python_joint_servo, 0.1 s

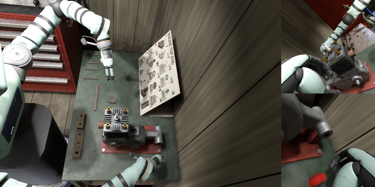R joints 76 37 -53 59 83 -62 21, 703 -128 824, 0 0 -100, 86 50 0, 21, tips 13 16 91, 14 63 92, 6 36 62. L joints 84 89 -49 113 144 -67 -5, 473 188 1082, 8 -19 -98, -37 91 -21, 31, tips 13 -18 105, 20 -61 105, 5 -61 105. Torso joints 179. Base. Camera 512 -331 1797, 12 51 -85, 99 -2 13
right.servo_j([1.335, 0.640, -0.932, 1.036, 1.457, -1.083, 0.374])
right.gripper.move(0.021)
right.move_thumb(0.013, 0.016, 0.091)
right.move_index(0.014, 0.063, 0.092)
right.move_middle(0.006, 0.036, 0.062)
left.servo_j([1.471, 1.561, -0.849, 1.976, 2.510, -1.164, -0.095])
left.gripper.move(0.031)
left.move_thumb(0.013, -0.018, 0.105)
left.move_index(0.020, -0.061, 0.105)
left.move_middle(0.005, -0.061, 0.105)
torso.move(0.179)
base.move(0.000, 0.000, 0.000)

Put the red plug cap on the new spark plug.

right.move_index(0.013, 0.063, 0.092)
left.servo_j([1.475, 1.557, -0.851, 1.976, 2.506, -1.163, -0.088])
left.move_index(0.020, -0.060, 0.105)
